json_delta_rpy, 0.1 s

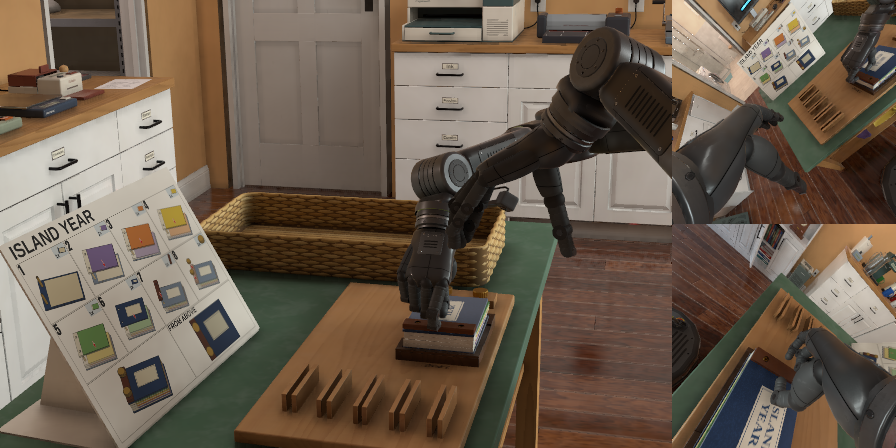R 471 -88 69, 0 0 -100, 14 99 0, 18, tips 17 24 106, 17 69 107, 6 44 65, -10 41 57, -22 41 52. L 370 218 302, 0 0 -100, -95 31 0, 96, tips 15 12 123, 21 -106 124, 4 -106 125, -13 -107 122, -28 -104 102. Base. Camera 390 1337 667, 15 -94 -29, -99 -15 -3

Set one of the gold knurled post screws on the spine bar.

{"right": {"position": {"x": 6.7, "y": -10.2, "z": 10.7}, "rotation": {"roll": 0.0, "pitch": 0.1, "yaw": -4.7}, "grip": 0.22, "middle": {"middle_x": 0.0, "middle_y": -0.4, "middle_z": 1.8}, "little": {"little_x": -0.1, "little_y": 0.4, "little_z": -1.4}}}
